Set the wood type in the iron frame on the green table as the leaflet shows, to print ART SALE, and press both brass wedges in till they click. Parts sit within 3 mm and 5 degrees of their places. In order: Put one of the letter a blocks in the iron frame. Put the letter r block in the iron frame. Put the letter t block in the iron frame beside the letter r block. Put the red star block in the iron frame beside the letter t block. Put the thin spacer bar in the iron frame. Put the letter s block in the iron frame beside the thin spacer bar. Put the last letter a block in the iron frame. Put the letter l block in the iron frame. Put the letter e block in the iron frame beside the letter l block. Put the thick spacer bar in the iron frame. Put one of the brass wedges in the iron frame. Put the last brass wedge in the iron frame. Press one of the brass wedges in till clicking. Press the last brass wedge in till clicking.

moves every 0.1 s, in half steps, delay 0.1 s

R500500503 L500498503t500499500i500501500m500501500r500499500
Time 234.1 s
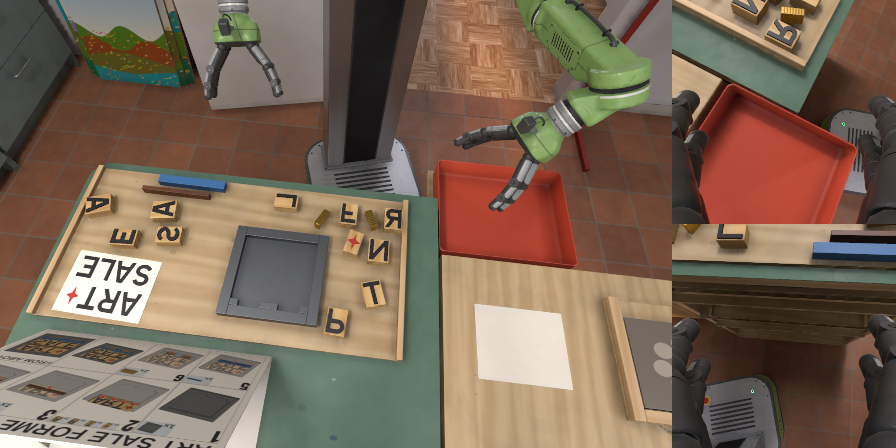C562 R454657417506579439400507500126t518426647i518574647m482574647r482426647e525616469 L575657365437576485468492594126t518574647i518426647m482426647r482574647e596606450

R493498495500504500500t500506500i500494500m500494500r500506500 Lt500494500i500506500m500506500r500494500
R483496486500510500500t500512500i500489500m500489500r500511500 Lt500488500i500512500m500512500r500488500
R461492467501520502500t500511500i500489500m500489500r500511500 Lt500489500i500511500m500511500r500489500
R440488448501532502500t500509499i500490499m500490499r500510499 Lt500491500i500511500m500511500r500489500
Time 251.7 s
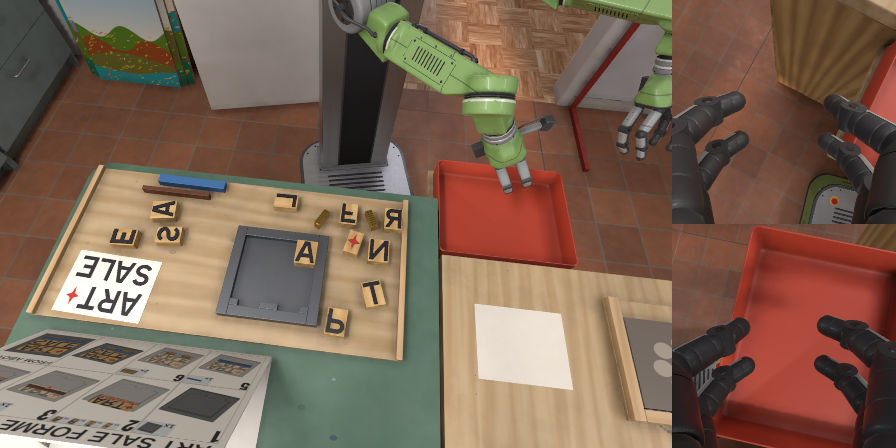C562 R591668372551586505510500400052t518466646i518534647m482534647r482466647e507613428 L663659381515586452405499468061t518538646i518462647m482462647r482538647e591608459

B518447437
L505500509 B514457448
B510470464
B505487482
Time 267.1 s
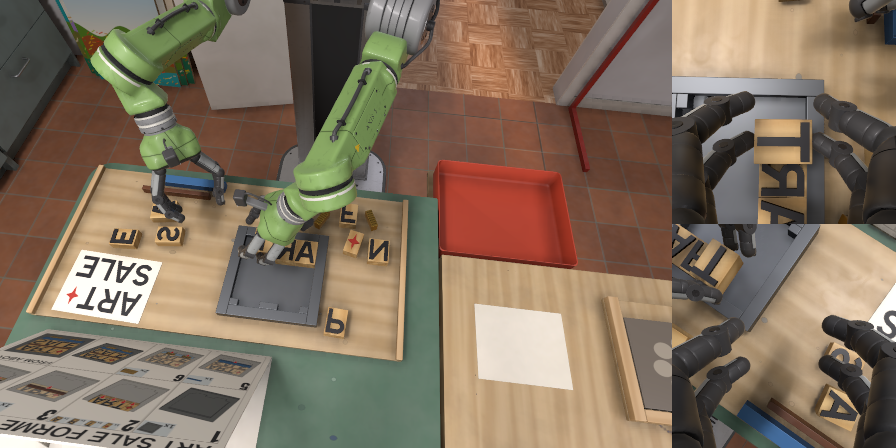C562 R440659347524587456412500452060t518462647i518538647m482538647r482462646e447617447 L466670335448585507512500599045t518530647i518469647m482469647r482531647e528600401

L504498502m500506499
hold
hold
hold
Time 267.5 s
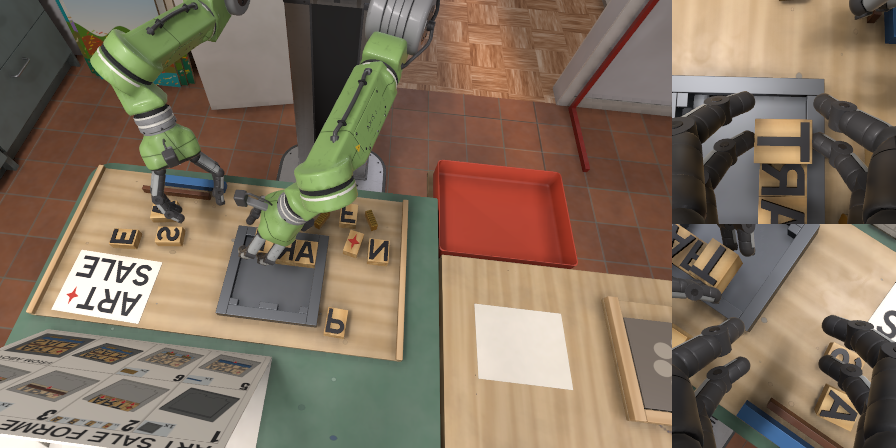C562 R440659347524587456412500452060t518462647i518538647m482538647r482462646e447617447 L466670335448585507512500599045t518530647i518469647m482469647r482531647e529601401

L499512498504500499500
L498528494509500498500r500494498
L499534493513500497500m500506498
L502530496513500497500
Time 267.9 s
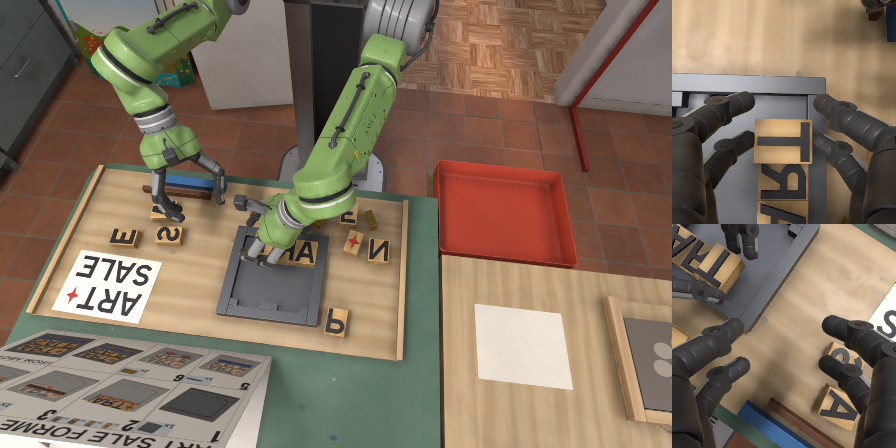C562 R440659347524587456412500452060t518462647i518538647m482538647r482462646e447617447 L466674334448585510512495599045t518530647i518469647m482469647r482531647e526598395

L507518502r500494499
L511506509503500500500m500507499
L511500509r500493499
L506498508
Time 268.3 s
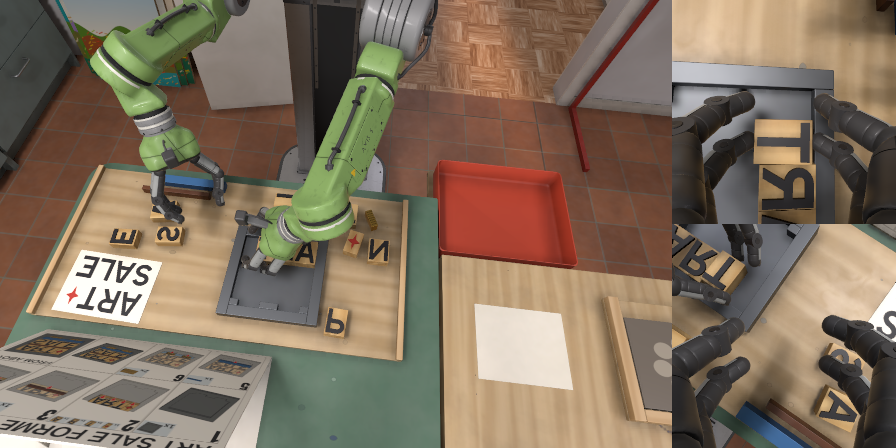C562 R439659346524587456412500452060t518462647i518538647m482538647r482462646e447617447 L467677334449585515512490599045t518530647i518469647m482469646r482531646e526596392

hold
hold
Lt500503500i500497500m500505499r500497499
Lt500508500i500493500m500500499r500503500
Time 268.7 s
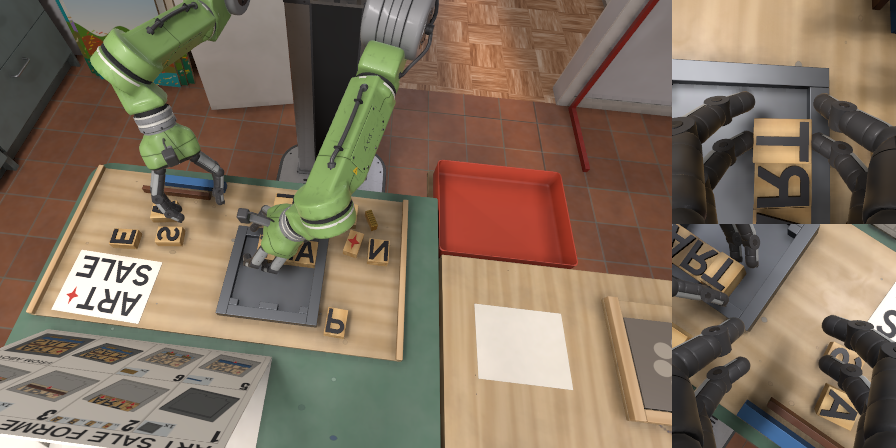C562 R439659347524587456412500452060t518462647i518538647m482538647r482462646e447617447 L467677334449585515512490599045t518530647i518469647m482468647r482530646e526596392

Lt500507500i500493500m500498499r500504500
Lm500497499r500504500
Lm500496500r500504500
Lm500496501r500504500
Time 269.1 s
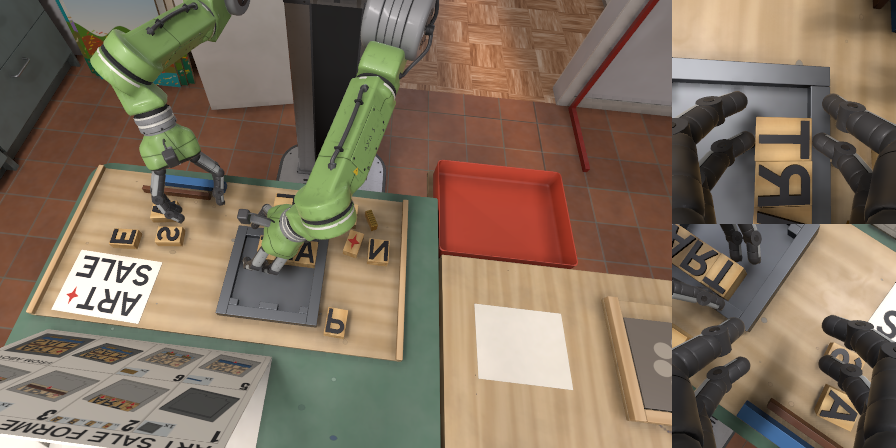C562 R440659347524587456412500452060t518462647i518538647m482538647r482462646e447617447 L467677334449585515512490599059t518538647i518463647m482467646r482534646e526596392

Lm500497501
L500488503m500498500
L503478503
L505466503m500499500
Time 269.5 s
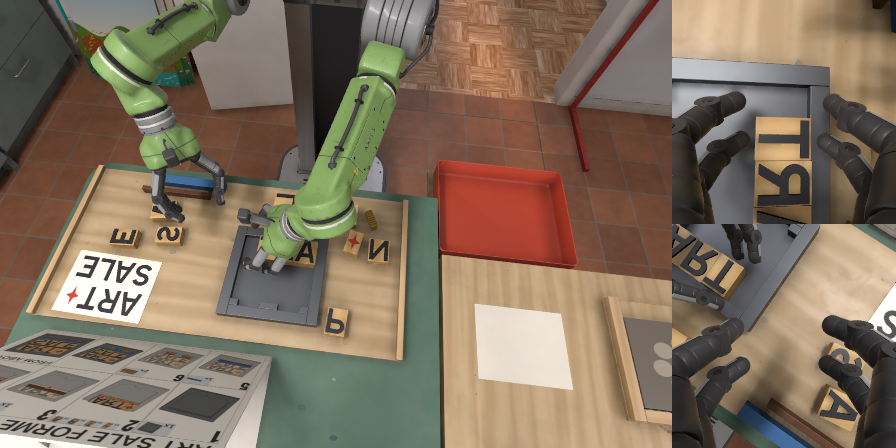C562 R440659347524587456412500452060t518462647i518538647m482538647r482462646e447617447 L467677334449585515512490599060t518538647i518462647m482463647r482537646e526596392

L511458507
L532458512497502500500
L557462520497504500500
L581462528497506500500
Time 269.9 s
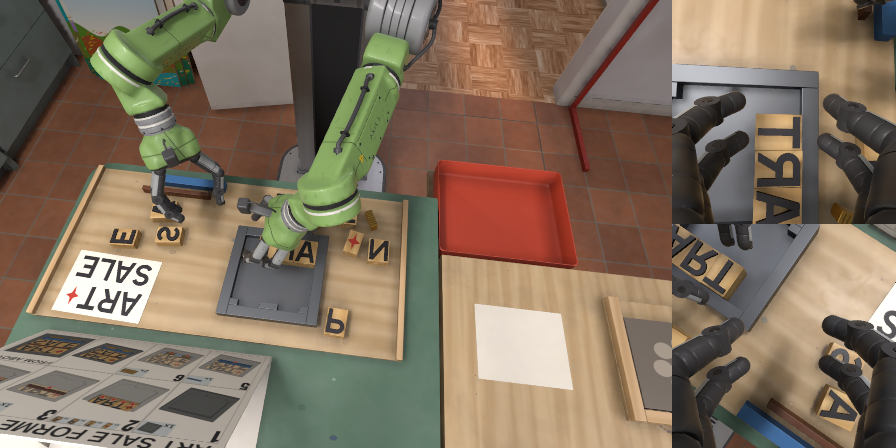C562 R439659347524587456412500452060t518462647i518538647m482538647r482462646e447617447 L470669335449585514512491599060t518538647i518462647m482462647r482538646e529597397

L599460533499508498500
L611462537499510498500
L612466536497510500500
L612472536496510498500
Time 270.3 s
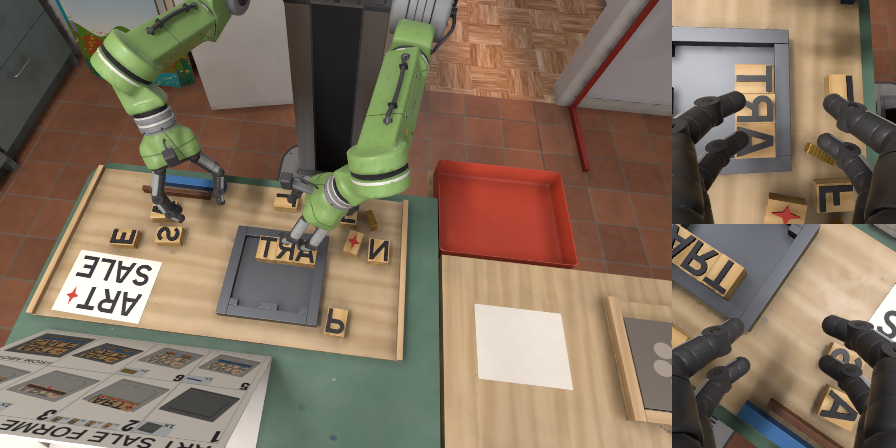C562 R440659347524587456412500452060t518462647i518538647m482538647r482462646e447617447 L489661341450586514517494598060t518538647i518462647m482462647r482538646e539599407

L611478537497510497500
L611484537499510498500
L612490536499510498500
L612496536497510497500
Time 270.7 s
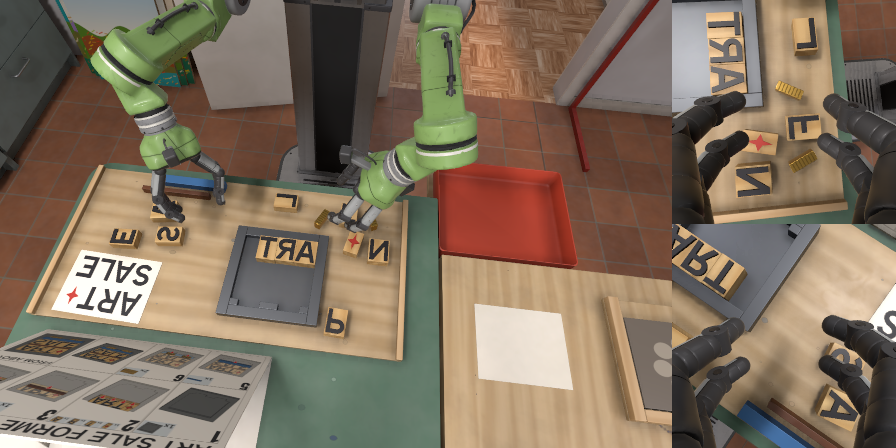C562 R440659347524587456412500452060t518462647i518538647m482538647r482462646e447617447 L511656348452587514523497597060t518538647i518462647m482462647r482538646e547599417

L611500534496510498500e529506525
L605504534497508500500
L595506532499508498500
L570506524499506498500
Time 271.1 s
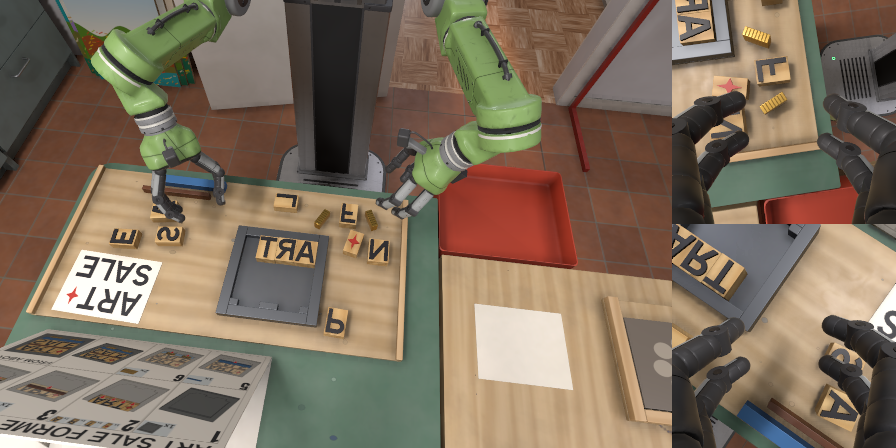C562 R440659347524587456412500452060t518462647i518538647m482538647r482462646e447618447 L534656355453587514528500596060t518538647i518462647m482462647r482538646e553600423

L544506515499504498500
L519502507
L507500505
hold
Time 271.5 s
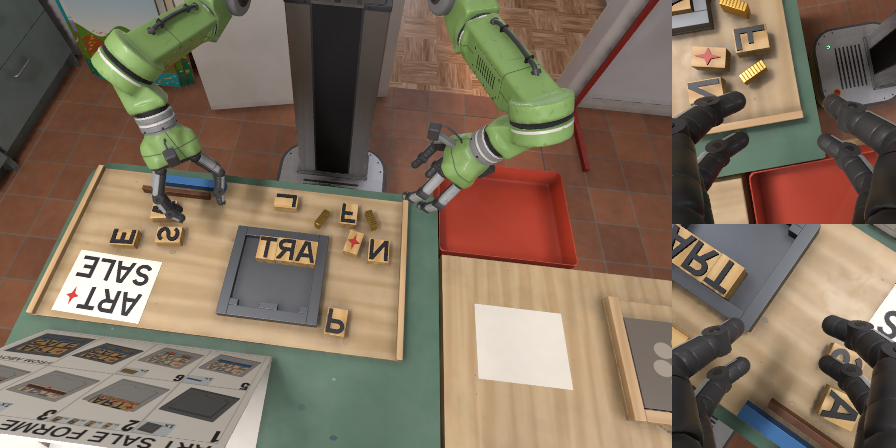C562 R440659347524587456412500452060t518462647i518538647m482538647r482462646e447618447 L544657358454588514531501595060t518538647i518462647m482462647r482538646e556600425

L500500503
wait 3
L498500501
hold
hold
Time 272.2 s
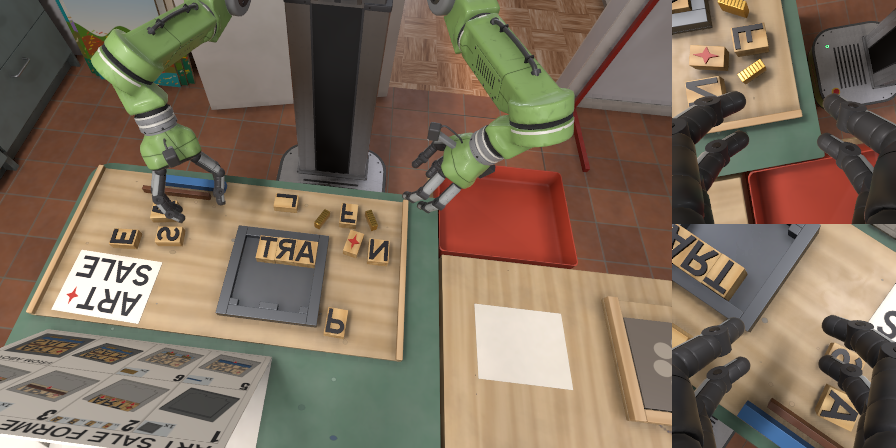C562 R440659347524587456412500452060t518462647i518538647m482538647r482462646e447618447 L544657358454588514531501595060t518538647i518462647m482462647r482538646e556600424

L500498503
hold
B502496500
B509487499
B518475499
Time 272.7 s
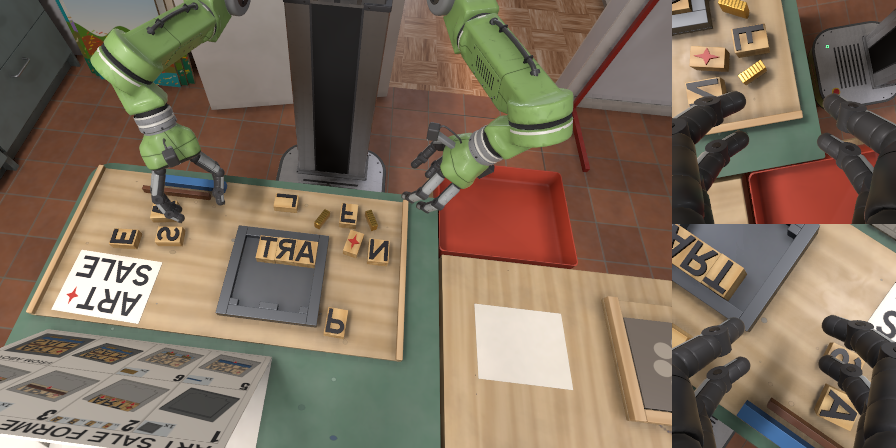C562 R439659347523587456412500452060t518462647i518538647m482538647r482462646e446618447 L544657358454588514531501595060t518538647i518462647m482462647r482538646e555600424

B527464499
B532456499
B534453498
B532456498
